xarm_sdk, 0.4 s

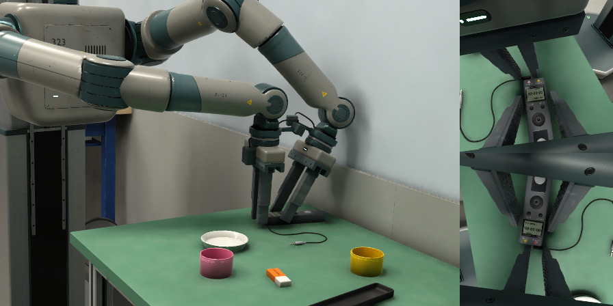R 610 189 23, -4 2 -100, 93 -36 -5, 22. L 619 249 24, -17 -43 -89, -93 36 1, 50. Base. Camera 1657 -797 465, -74 63 -21, 64 77 4
right.set_servo_cartesian([609.8, 189.3, 23.3, -177.4, 0.0, 68.9])
right.set_gripper_position(144)
left.set_servo_cartesian([618.8, 249.2, 23.6, 179.6, -27.6, -111.1])
left.set_gripper_position(332)
base.move(0.0, 0.0, 0.0)

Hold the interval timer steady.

right.set_servo_cartesian([610.4, 190.4, 16.9, -177.4, -0.1, 68.8])
left.set_servo_cartesian([618.5, 248.5, 18.4, 179.8, -27.4, -111.2])
base.move(-0.1, 0.0, 0.0)
